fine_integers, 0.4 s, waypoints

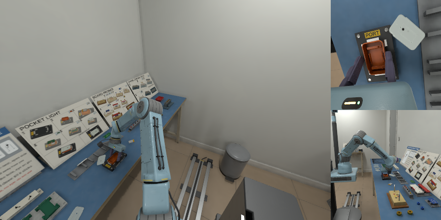R 513 -203 36, 0 54 -84, 100 0 0, 53. Base. Camera -20 104 691, 38 -76 -52, -90 -44 0
51301,-20319,3574,-19015,-18986,-5536,5280,0,0,0

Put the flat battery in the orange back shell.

51435,-20361,4593,-18924,-19061,-5507,5280,-1,25,0
